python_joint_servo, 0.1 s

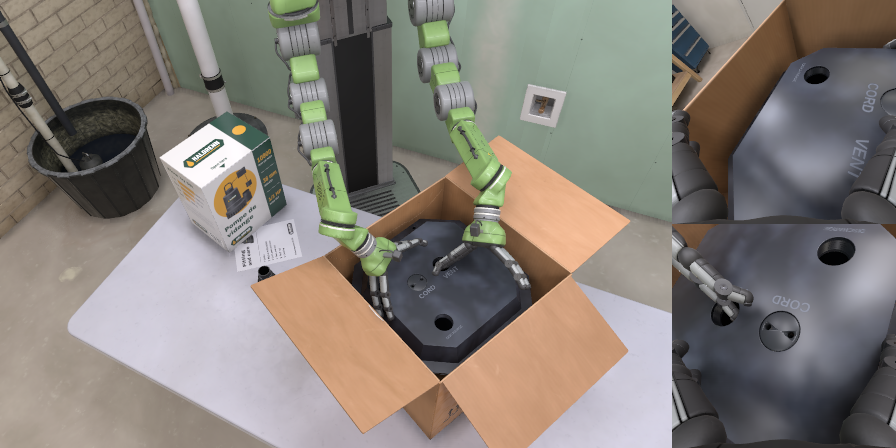R joints 8 42 33 26 67 -103 76, 750 -146 308, 32 53 -79, 68 -71 -20, 126, tips 18 -101 127, 18 103 128, -18 103 128, -18 -102 129. L joints -10 40 37 23 37 -56 56, 840 -3 344, 71 -41 -58, -65 -70 -30, 126, tips 19 101 127, 18 -101 129, -18 -101 129, -18 114 117. Torso joints 540. Camera 1373 -422 1387, -62 12 -78, 30 95 -9
right.servo_j([0.138, 0.737, 0.581, 0.452, 1.166, -1.789, 1.323])
right.gripper.move(0.126)
right.move_thumb(0.018, -0.101, 0.127)
right.move_index(0.018, 0.103, 0.128)
right.move_middle(-0.018, 0.103, 0.128)
right.move_ring(-0.018, -0.102, 0.129)
left.servo_j([-0.168, 0.692, 0.638, 0.397, 0.648, -0.981, 0.973])
left.gripper.move(0.126)
left.move_thumb(0.019, 0.101, 0.127)
left.move_index(0.018, -0.101, 0.129)
left.move_middle(-0.018, -0.101, 0.129)
left.move_ring(-0.018, 0.114, 0.117)
torso.move(0.540)

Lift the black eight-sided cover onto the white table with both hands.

right.servo_j([0.123, 0.740, 0.568, 0.448, 1.182, -1.789, 1.299])
right.move_thumb(0.018, -0.102, 0.126)
right.move_index(0.018, 0.091, 0.136)
right.move_middle(-0.018, 0.087, 0.138)
left.servo_j([-0.211, 0.686, 0.630, 0.386, 0.511, -0.888, 1.092])
left.move_thumb(0.019, 0.102, 0.127)
left.move_index(0.018, -0.102, 0.128)
left.move_middle(-0.018, -0.102, 0.128)
left.move_ring(-0.018, 0.115, 0.112)
